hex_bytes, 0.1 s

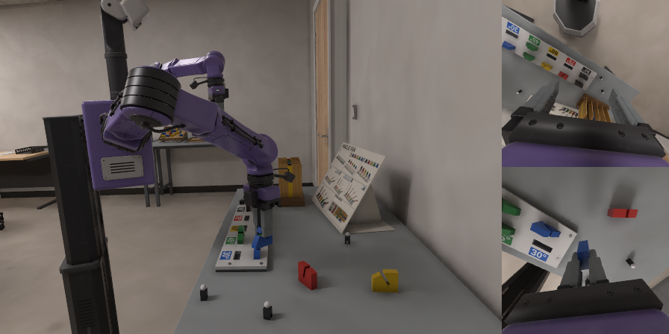R 16 338 861, 1 100 -1, 62 -1 -78, 18. L -132 64 1365, 0 100 0, -28 0 96, 94. Base. Camera 472, -1 19 98, 100 5 0

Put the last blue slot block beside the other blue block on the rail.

86C6DA8717FA8025BBFFE800800800800800800000800800800
